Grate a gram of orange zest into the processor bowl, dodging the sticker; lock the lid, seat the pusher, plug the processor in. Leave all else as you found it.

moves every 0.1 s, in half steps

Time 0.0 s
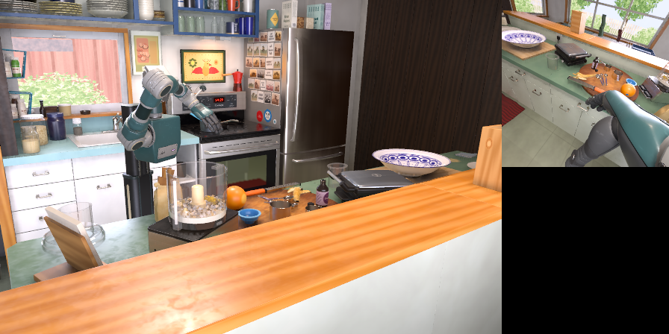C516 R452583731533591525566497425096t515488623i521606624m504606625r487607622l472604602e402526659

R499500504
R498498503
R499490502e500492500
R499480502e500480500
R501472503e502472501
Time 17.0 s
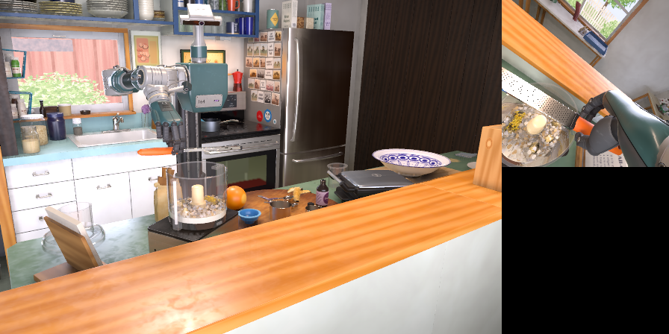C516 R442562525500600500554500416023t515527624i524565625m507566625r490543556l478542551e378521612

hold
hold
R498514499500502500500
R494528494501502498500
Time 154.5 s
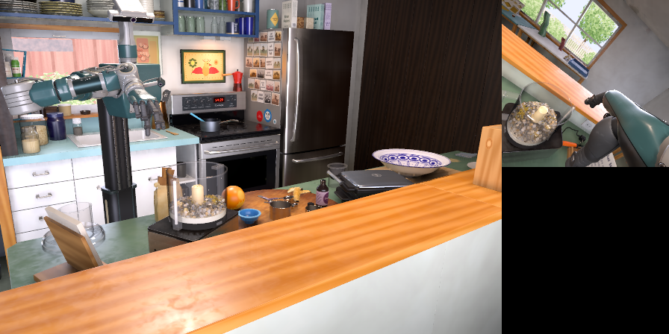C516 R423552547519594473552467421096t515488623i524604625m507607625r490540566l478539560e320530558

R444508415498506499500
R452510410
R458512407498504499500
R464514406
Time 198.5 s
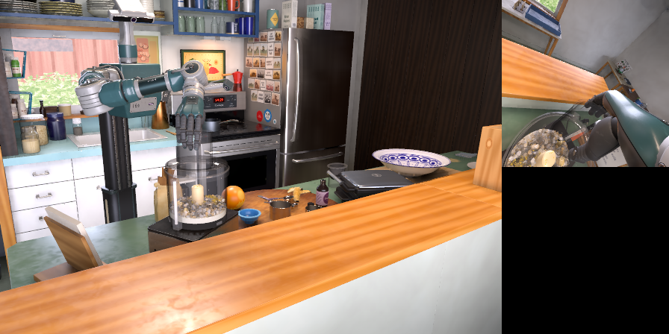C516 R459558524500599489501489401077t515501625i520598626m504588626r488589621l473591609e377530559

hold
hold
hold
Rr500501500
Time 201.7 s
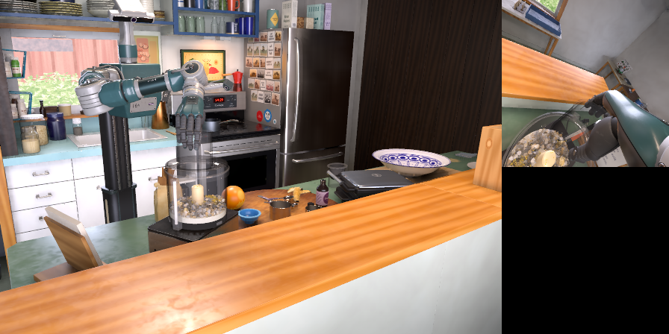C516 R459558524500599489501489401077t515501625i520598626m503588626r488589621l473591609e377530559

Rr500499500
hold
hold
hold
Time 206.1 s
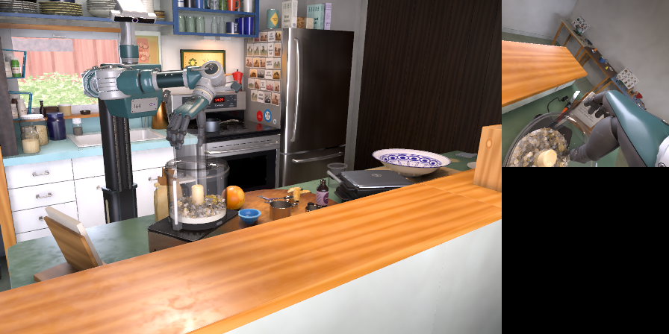C516 R454558525492599492444489418078t512501625i523600626m506589627r488588621l472591609e389519565

hold
hold
hold
Rm497485498r500499500
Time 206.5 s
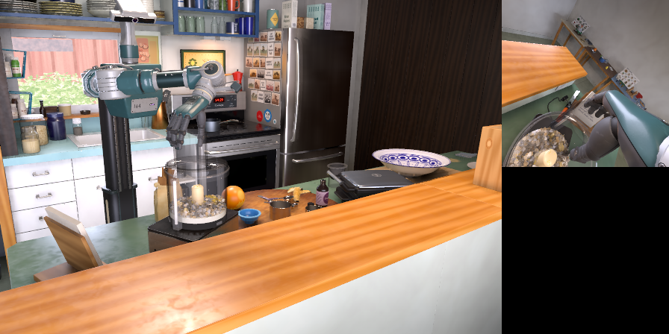C516 R454558525492599492444489418077t512501625i522597626m506589627r488589621l472591609e389519565

hold
hold
hold
hold
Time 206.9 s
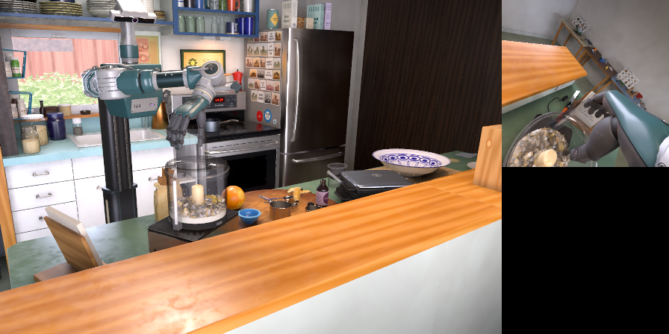C516 R454558525493599492444489418077t512501625i522597626m505589627r488589621l472591609e389519565

hold
hold
hold
Rt520530498i494494501r500501500
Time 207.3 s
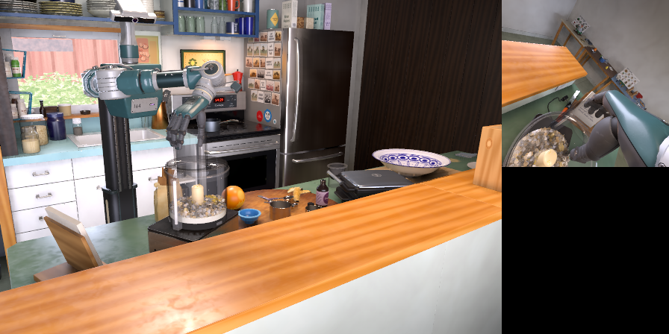C516 R454558525493599492444489418077t512501625i522597626m505589627r488589621l472591609e389519565

hold
hold
Rm496485498r500499500
hold
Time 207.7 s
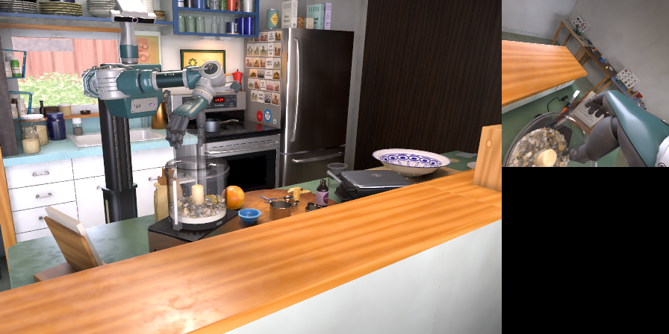C516 R454558525493599492444489418078t514501625i519598626m505589627r488589621l472591609e389519564

hold
hold
Rm498486498r500501500
Re508496506
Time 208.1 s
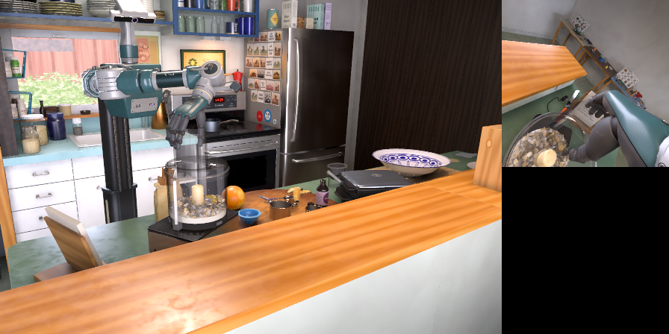C516 R454558525493599492443489418078t514501625i519598626m504589627r488588621l472591609e389519565

Re510478507
R492506502e509468508
Rr500499500e511470509
Re511468512
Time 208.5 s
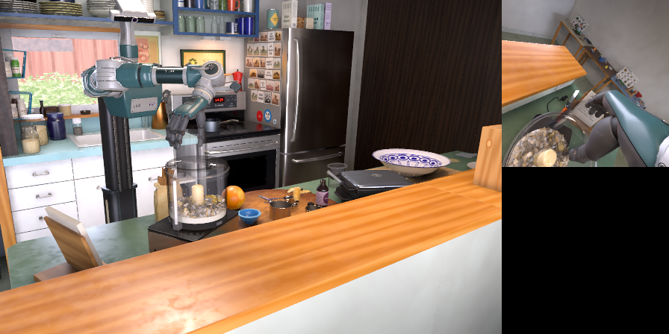C516 R454558525493599492443489418078t514501625i519599626m504589627r488589621l472591609e389512565

Re513468513
R492508502498512499500e515466517
Ri498494501r500501500e516466520
Re518472519
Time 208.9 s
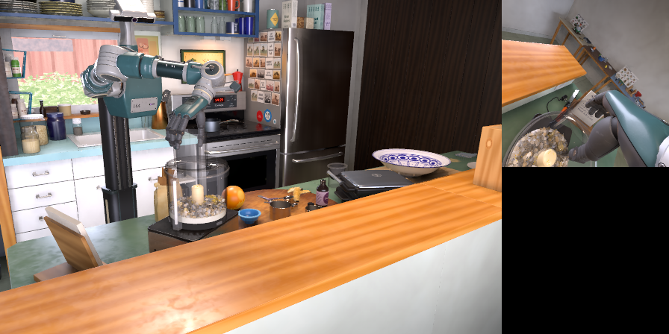C516 R454558525493599492443489419078t514501625i518598626m504589626r488588621l472591609e390503568

R492508502e518474519
R490508501e514486514
Ri498495502r500499500e512500508
hold
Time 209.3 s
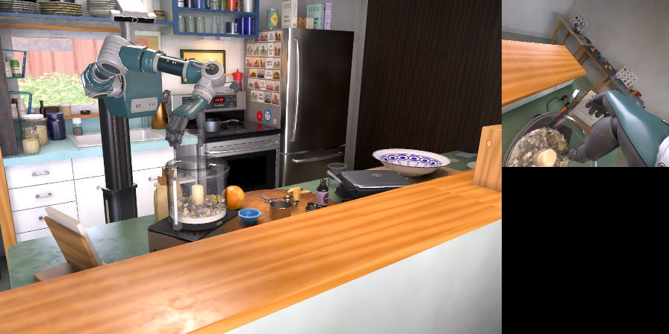C516 R454558525493599492443489419078t514501625i518598626m504589626r488589621l472591609e391498570

hold
hold
Rt517531499m498488499r500501500
hold
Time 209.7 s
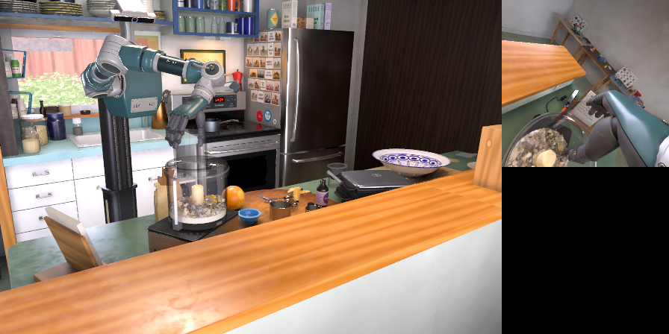C516 R454557525493599491443489419081t515500625i518604625m504588627r488588621l472591609e391498571

hold
R492508502499516497500
R491508503499522497500i498488503m498488498r500499500
R489508502501524498500
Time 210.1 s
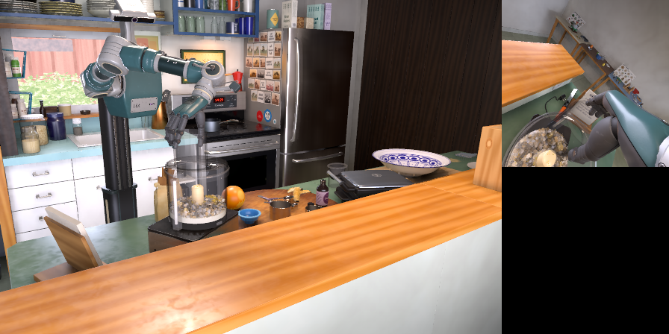C516 R453557525492599491439489422081t515500625i520604625m502588627r488589621l472591609e392499571

R489508502501524498500
R488508504499524497500
R488508504499524497500
R489508502499520497500m499489499r500501500
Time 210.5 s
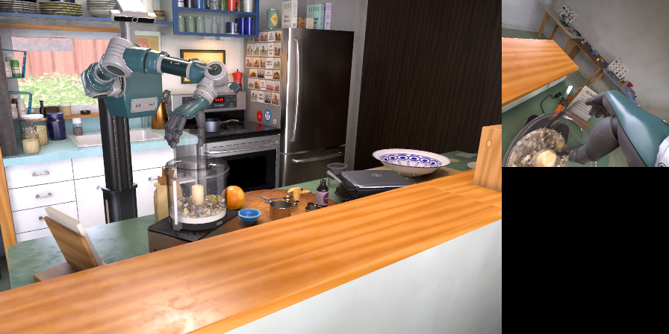C516 R453557526491599492433488427081t513500625i522604625m502588627r488588621l472591609e394500572

hold
hold
hold
Rt519532499i493488503m499489498r500499500
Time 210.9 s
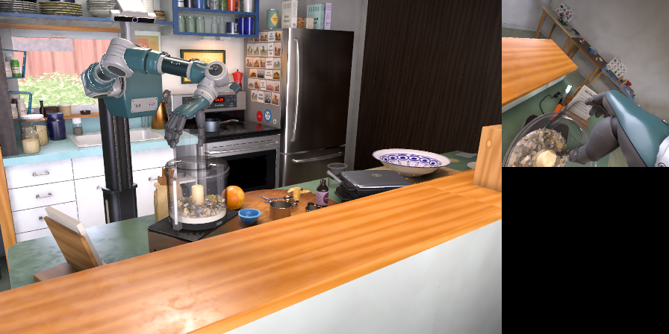C516 R453557526491599492432488428081t513500625i522604625m502588627r488589621l472591609e394500572

hold
hold
hold
Rr500501500
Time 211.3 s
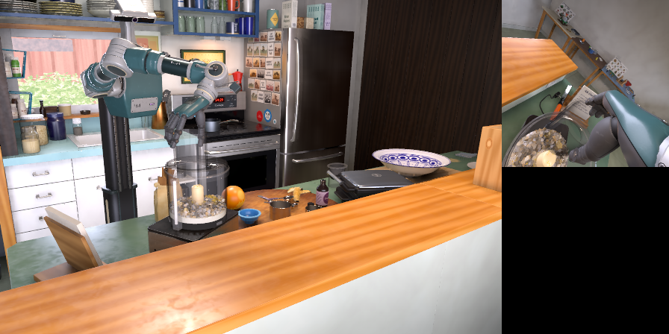C516 R453557526491599492432488428081t513500625i522604625m502587627r488588621l472591609e394500572

hold
hold
hold
hold
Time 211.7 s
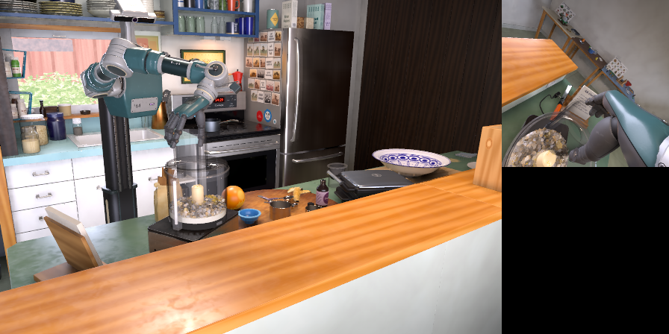C516 R453557526491599492432488428081t513500625i522604625m502587626r488589621l472591609e394500572

hold
hold
hold
hold
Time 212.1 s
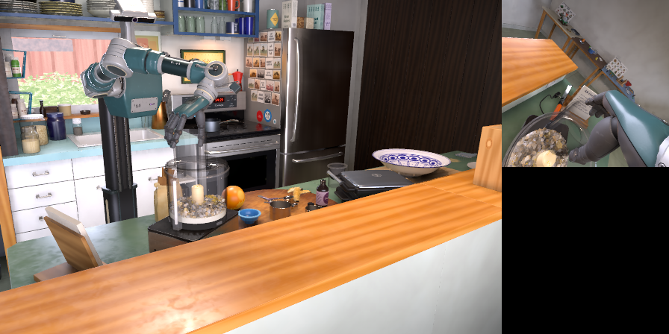C516 R453557526491599492432488428081t513500625i522604625m502587626r488589621l472591609e394500572

Ri492487503m500490499r500499500
hold
hold
hold
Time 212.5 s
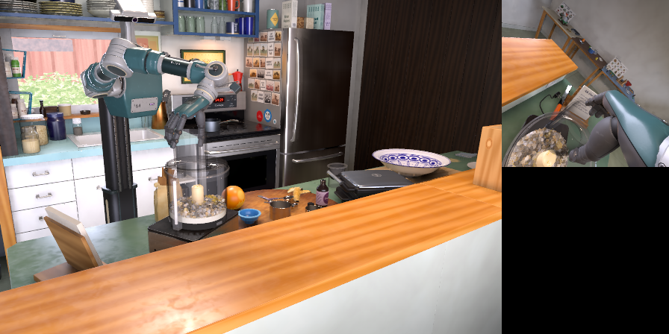C516 R453557526491599492432488428081t513500625i520603625m502588627r488588621l472591609e394500572

Ri494488502m500489498r500501500
hold
hold
R490508501
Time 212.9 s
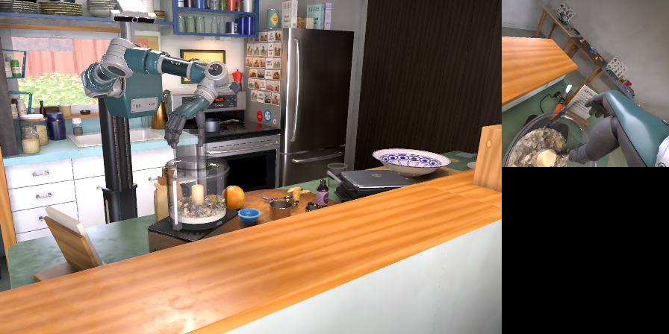C516 R453557526491599493432488428079t513500625i520599626m503588626r488589621l472591609e394500572

hold
Rm500487498r500499500
hold
hold
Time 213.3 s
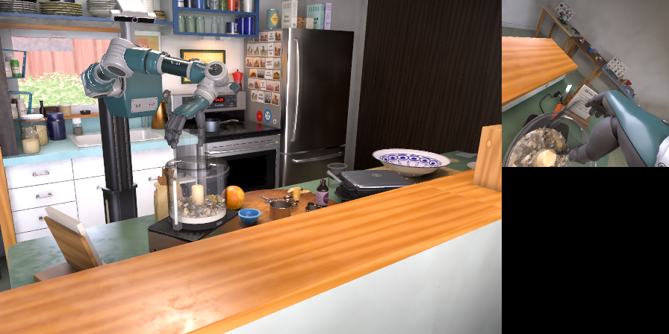C516 R453557526491599493431489428079t513500625i520599626m503588626r488589621l472591609e394500572

hold
Rr500501500
hold
hold
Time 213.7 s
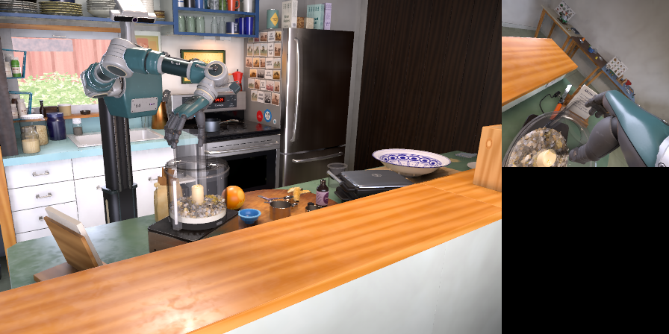C516 R453557526491599493431489428079t513500625i520599626m503588626r488589621l472591609e394500572

hold
Rr500499500
hold
hold
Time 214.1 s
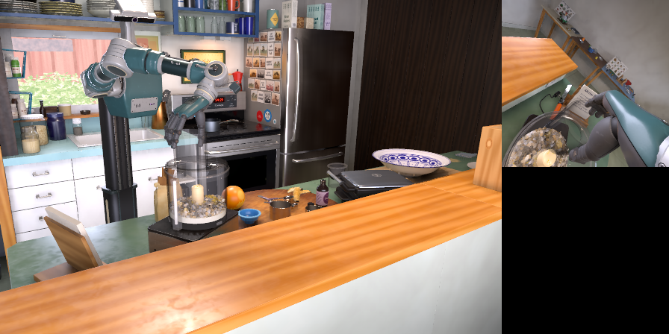C516 R453557526491599493431489428079t513500625i520599626m503588626r488589621l472591609e395500572

hold
Rr500501500
hold
hold
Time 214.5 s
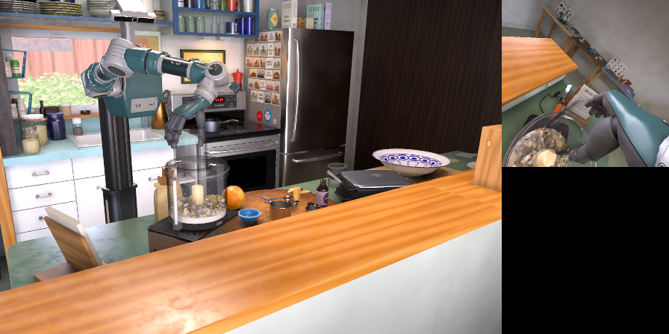C516 R453557526491599493431489428079t513500625i520599626m503588626r488589621l472591609e395500572

hold
Rr500499500
hold
hold
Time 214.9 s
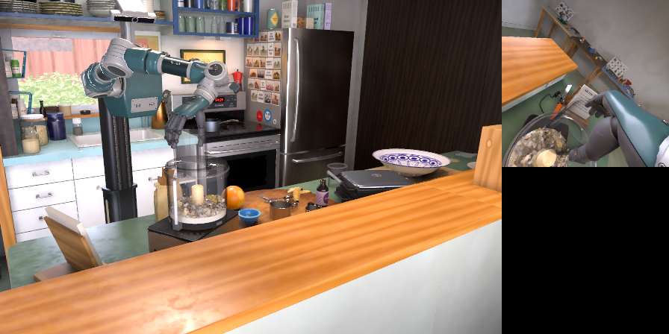C516 R453557526491599493431489428079t513500625i520599626m503588626r488589621l472591609e395500572

hold
Rr500501500
hold
hold
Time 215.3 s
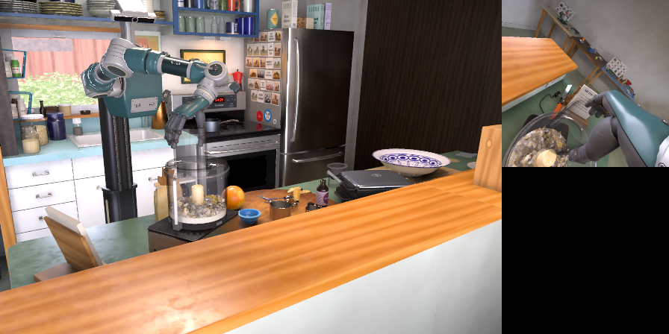C516 R453557526491599493431489428079t513500625i520599626m503588626r488589621l472591609e395500572

hold
Rm499488498r500499500
hold
hold
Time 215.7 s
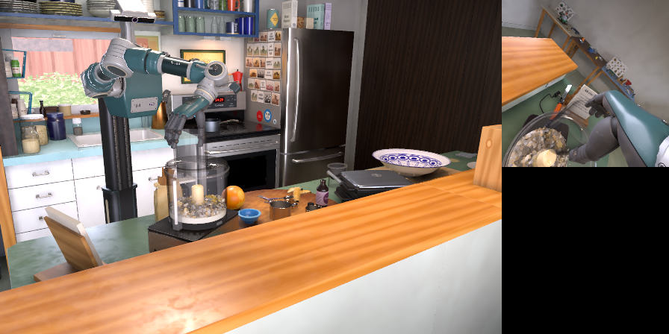C516 R453557526491599493431489428079t513500625i520599626m503588626r488589621l472591609e395500572

hold
Rr500501500
hold
hold
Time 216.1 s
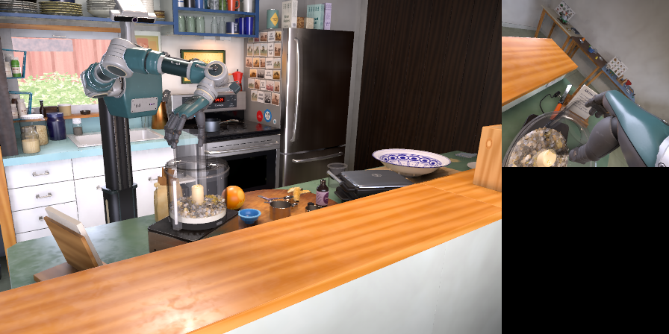C516 R453557526491599493431489428079t513500625i520599626m503588626r488589621l472591609e395500572

hold
Rr500499500
hold
hold
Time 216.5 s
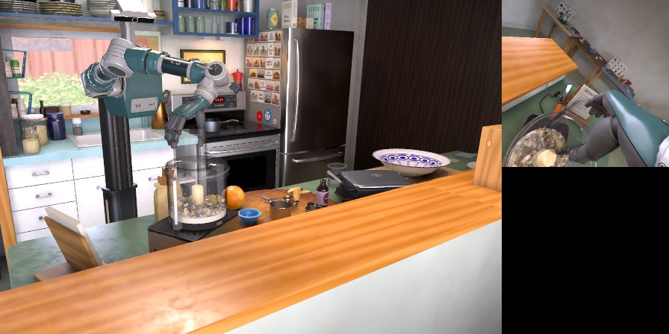C516 R453557526491599493431489428079t513500625i520599626m503588626r488589621l472591609e394500572

hold
Rr500501500
hold
hold
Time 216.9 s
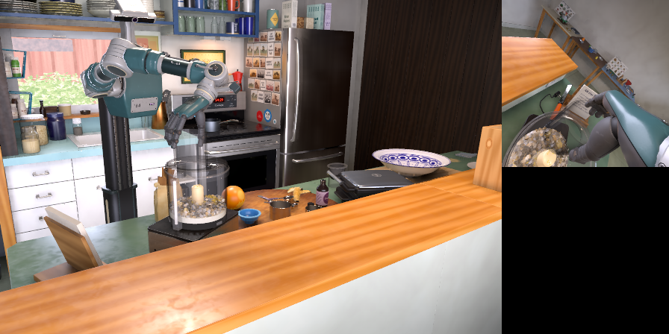C516 R453557526491599493431489428079t513500625i520599626m503588626r488589621l472591609e394500572

hold
Rr500499500
hold
hold
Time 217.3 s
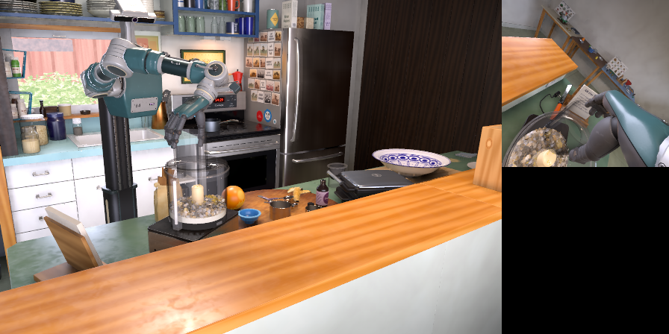C516 R453557526491599493431489428079t513500625i520599626m503588626r488589621l472591609e394500572

hold
Rr500501500
hold
hold
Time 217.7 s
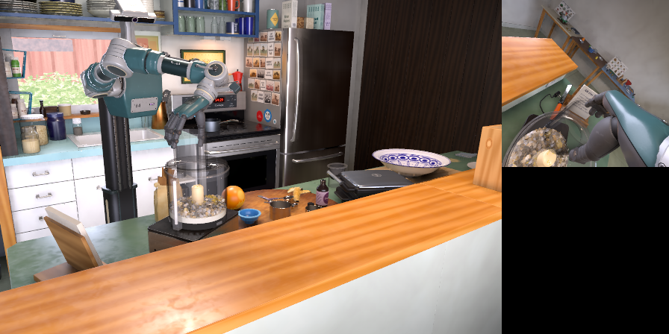C516 R453557526491599493431489428079t513500625i520599626m503588626r488589622l472591609e394500572

hold
Ri495492502r500499500
hold
hold
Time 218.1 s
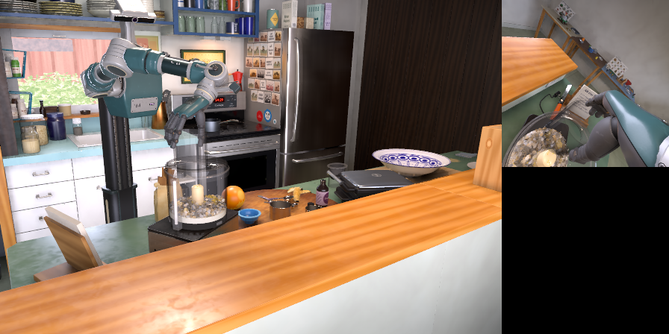C516 R453557526491599493431489428081t513500625i520603625m503588626r488589621l472591609e395500572

hold
Rm499489499r500501500
hold
hold
